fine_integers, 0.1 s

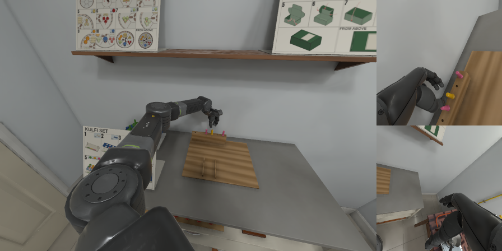R 352 -233 588, 0 0 -100, 100 0 0, 96, tips 15 -12 123, 21 106 124, 4 106 125, -13 107 122, -28 104 102. L 629 505 159, 0 0 -100, -100 -9 0, 24, tips 15 -28 124, 24 -66 126, 6 -67 125, -10 -40 66, -22 -39 59. Base. Head 50 35. Camera 48 69 662, 52 63 -58, 77 -64 0
35165,-23316,58757,-22169,-22189,-9,9600,1497,-1205,12306,2111,10566,12424,396,10633,12532,-1254,10669,12163,-2814,10436,10222,62901,50480,15900,-23194,21159,40,2358,1476,-2773,12415,2384,-6589,12560,596,-6673,12533,-957,-3986,6568,-2173,-3947,5928,0,0,0,8797,6194

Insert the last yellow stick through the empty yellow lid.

35189,-23317,58736,-22164,-22187,-19,9600,1492,-1200,12307,2113,10562,12425,393,10631,12533,-1256,10666,12164,-2815,10434,10224,62984,50471,15627,-23195,21145,36,2423,1488,-2731,12418,2385,-6583,12561,593,-6602,12544,-959,-3978,6565,-2156,-3949,5909,9,-12,-2,8789,6187
